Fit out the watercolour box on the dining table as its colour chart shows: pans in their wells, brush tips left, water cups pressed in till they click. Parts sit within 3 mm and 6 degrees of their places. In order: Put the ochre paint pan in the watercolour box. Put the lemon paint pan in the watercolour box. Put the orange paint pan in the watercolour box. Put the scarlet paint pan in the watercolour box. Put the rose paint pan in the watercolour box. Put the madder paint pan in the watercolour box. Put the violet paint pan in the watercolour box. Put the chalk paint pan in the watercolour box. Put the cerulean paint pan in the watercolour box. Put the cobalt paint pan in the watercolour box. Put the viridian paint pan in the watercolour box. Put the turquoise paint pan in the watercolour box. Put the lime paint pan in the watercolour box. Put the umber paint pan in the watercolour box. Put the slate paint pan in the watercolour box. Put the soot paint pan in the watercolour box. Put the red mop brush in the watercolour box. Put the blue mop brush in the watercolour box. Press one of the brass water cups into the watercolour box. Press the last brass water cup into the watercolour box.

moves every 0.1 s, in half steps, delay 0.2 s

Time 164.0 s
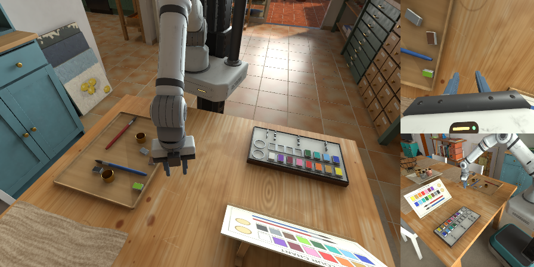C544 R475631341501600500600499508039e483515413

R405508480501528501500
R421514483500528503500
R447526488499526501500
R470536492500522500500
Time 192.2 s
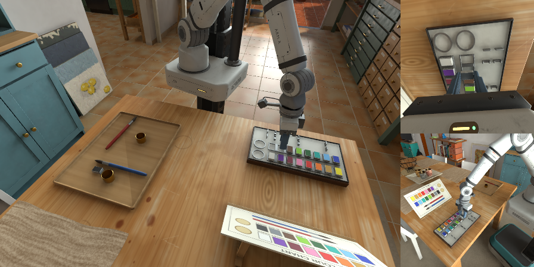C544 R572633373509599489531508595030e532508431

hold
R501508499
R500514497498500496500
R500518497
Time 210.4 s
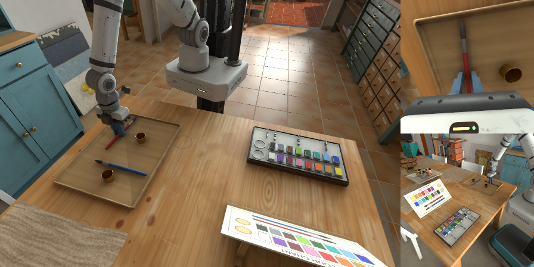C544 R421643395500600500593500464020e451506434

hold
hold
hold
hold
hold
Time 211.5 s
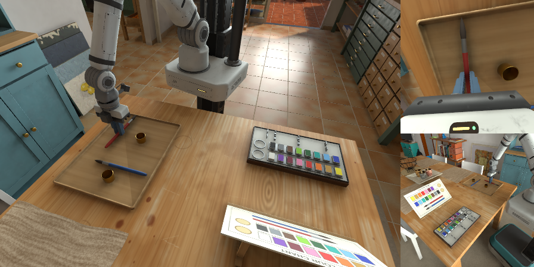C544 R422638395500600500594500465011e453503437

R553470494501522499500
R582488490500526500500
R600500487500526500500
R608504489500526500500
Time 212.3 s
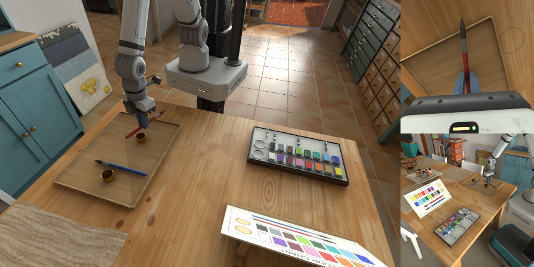C544 R453630392499600500577501437011e474494439

R613504488500526500500
R613502488500526500500
R613504488501528499500
R613504488500528497500
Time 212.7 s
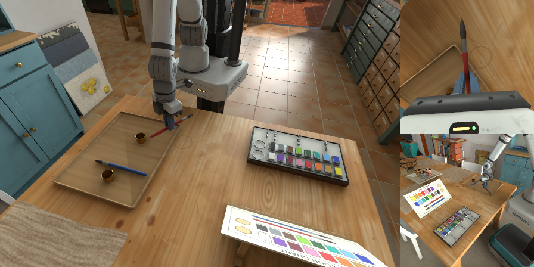C544 R478630390499600500563501423011e486493438

R613504488500528497500
R613502488499528499500
R613502488500526500500
R613504488501526499500
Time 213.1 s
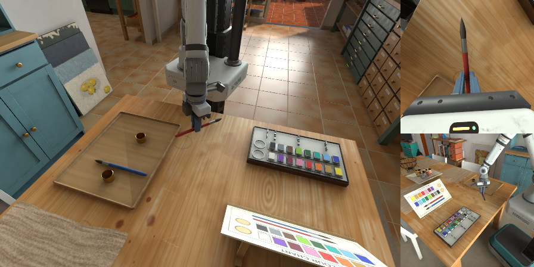C544 R502630388499600500545500411011e499493437

R613504488500528497500
R613504488500528497500
R613502488501528499500
R611504486501528499500
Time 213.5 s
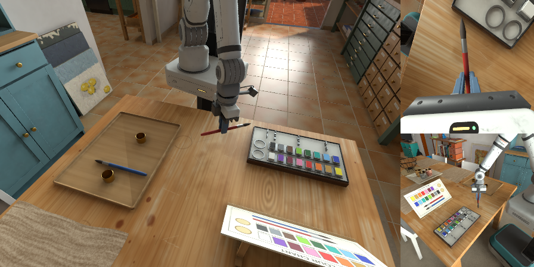C544 R526630387499600500526500404011e511496437

R613504488500528497500
R613504488499528499500
R613502488500526500500
R611504489501526499500
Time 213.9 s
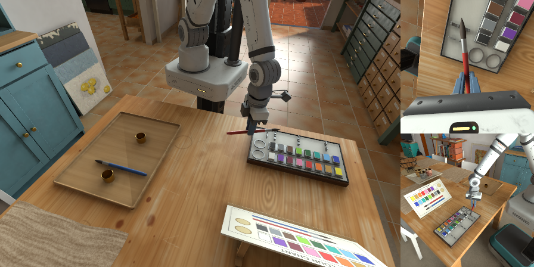C544 R550630384500600500506500400011e524501436

R607504488501528499500
R600506490500528497500
R580512491500526497500
R552520493500524500500
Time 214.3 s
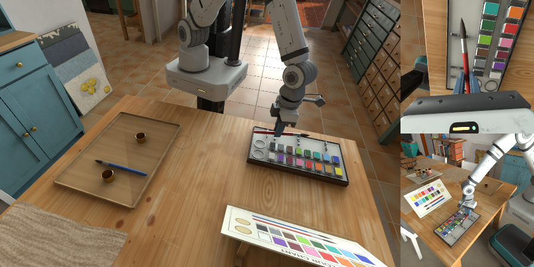C544 R574630382499600500485500401011e536508435

R528522496500518500500
R511518497
R501510499
R499506499
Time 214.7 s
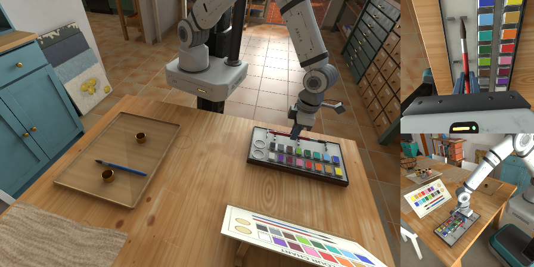C544 R584633382500600500470500405011e541512433

hold
hold
hold
R500510497
R500516497500502500500
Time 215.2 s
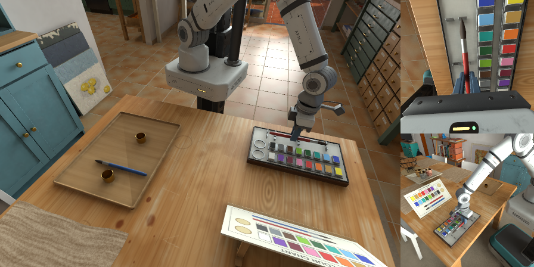C544 R584634382500600500470500405011e541512433

R500520497
R500518497
R500516497
R500510497
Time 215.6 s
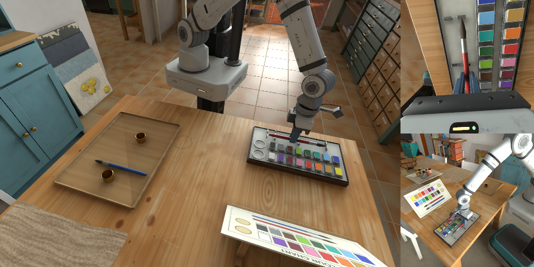C544 R584637381500600500469500405011e542514432

R501506499
hold
hold
hold
R500504497500500500507
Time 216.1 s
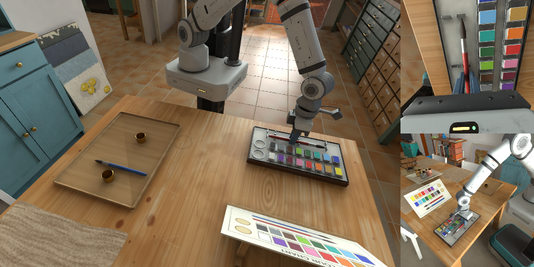C544 R584638381500600500469500405011e542514432

hold
hold
hold
R499498499
R499490499
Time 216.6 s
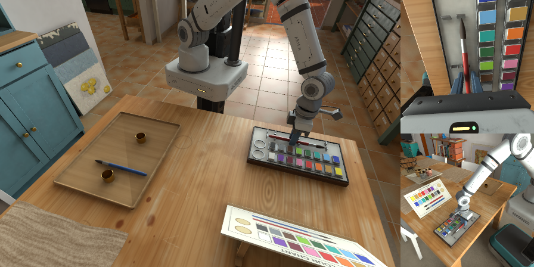C544 R584638381500600500469500405018e542515431

R499478499
R499466499
R486470495
R467484492
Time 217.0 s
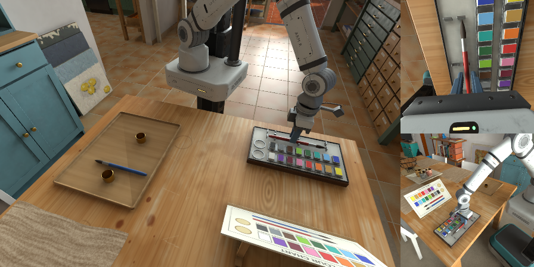C544 R584633381500600500469500405018e540512433

R441498488
R417502482
R401502479
R392502477
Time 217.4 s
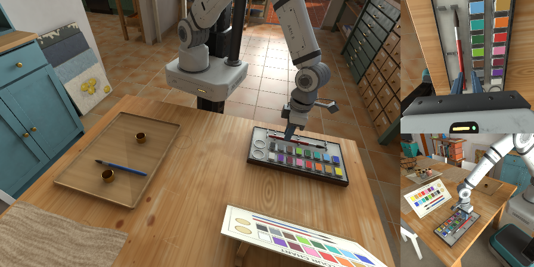C544 R572630379500600500470500405018e533507433

R390504477
R388504478
R388504478
R388504478
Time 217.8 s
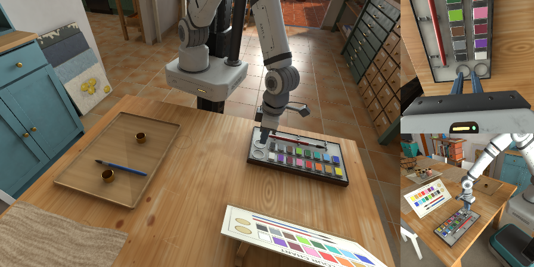C544 R548630375500600500469500405018e521504430

R388502478
R390502477
R388504478
R388504478
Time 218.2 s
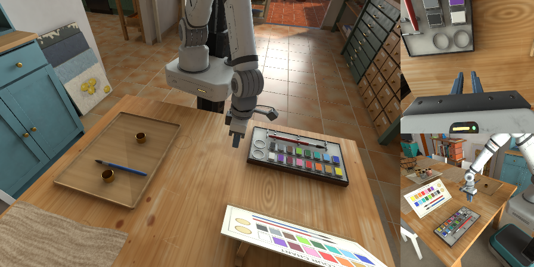C544 R524630370500600500469500405018e509502428

R388504478
R390504477
R390504477
R388504478
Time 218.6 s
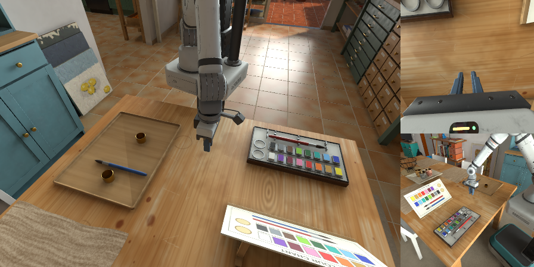C544 R500630366501600500470500405018e496502426

R388502478
R388502478
R390504477
R390504477
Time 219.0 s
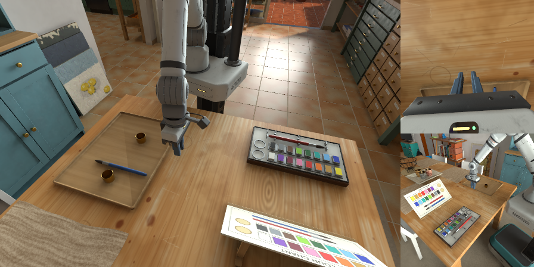C544 R476630361501600500470500405018e483504423

R388502478
R388504478
R398506479
R410508481
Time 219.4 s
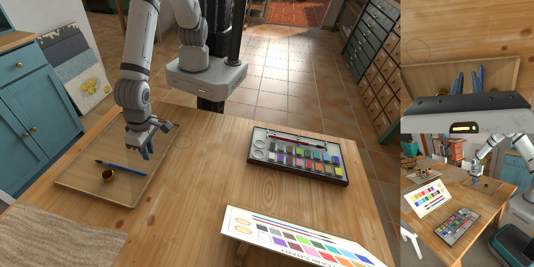C544 R452630357501600500470500405018e471509421

R431514484
R457526491
R481528494
R493522496
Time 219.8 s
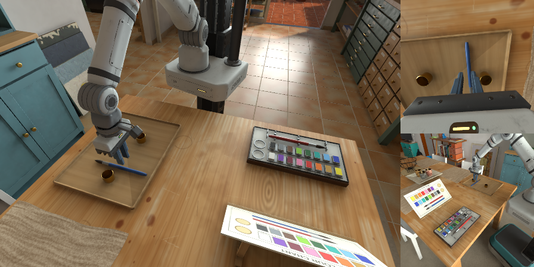C544 R437633354501600500470500405018e463515419

R499514499
hold
hold
hold
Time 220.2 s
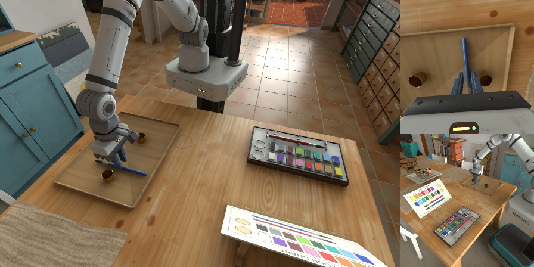C544 R436636354500600500469500405018e462516418

R501512499500498500500
R503520497
R501528496500500500500
R500528497
R499526499
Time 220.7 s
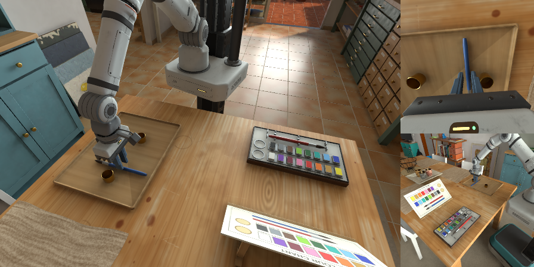C544 R436639353500600500470500405018e462518416

R499520499
R500514497
R501510499
hold
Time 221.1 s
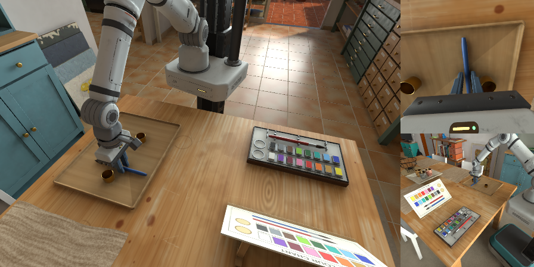C544 R436643353500600500470500405018e461520415

hold
hold
R500504497500500500492
hold
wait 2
